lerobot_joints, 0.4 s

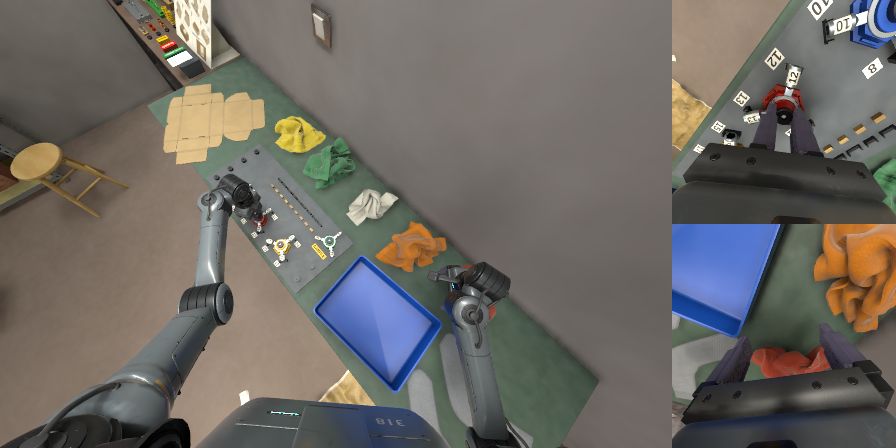R joints -19 15 -2 125 43 -110 56, 300 -330 144, 0 0 -100, 100 0 0, 94. L joints 25 8 13 62 -44 -87 -73, 547 339 59, 0 0 -100, 98 -21 0, 23. Torso joints 562. Base. Camera 216 4 869, 36 2 -93, 7 -100 0
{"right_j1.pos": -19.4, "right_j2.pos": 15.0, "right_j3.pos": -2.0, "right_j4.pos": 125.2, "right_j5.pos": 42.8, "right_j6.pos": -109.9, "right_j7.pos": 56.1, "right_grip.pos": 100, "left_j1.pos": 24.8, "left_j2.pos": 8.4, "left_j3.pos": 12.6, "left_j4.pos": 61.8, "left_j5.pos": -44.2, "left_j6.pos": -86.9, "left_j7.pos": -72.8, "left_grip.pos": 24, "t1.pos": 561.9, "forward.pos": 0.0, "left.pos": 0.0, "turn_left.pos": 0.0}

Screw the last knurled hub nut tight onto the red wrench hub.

{"right_j1.pos": -19.4, "right_j2.pos": 15.0, "right_j3.pos": -1.9, "right_j4.pos": 125.3, "right_j5.pos": 42.8, "right_j6.pos": -110.0, "right_j7.pos": 56.1, "right_grip.pos": 100, "left_j1.pos": 29.7, "left_j2.pos": 14.7, "left_j3.pos": 4.7, "left_j4.pos": 53.9, "left_j5.pos": -64.9, "left_j6.pos": -78.7, "left_j7.pos": -101.1, "left_grip.pos": 0, "t1.pos": 561.6, "forward.pos": -0.1, "left.pos": 0.0, "turn_left.pos": 0.0}
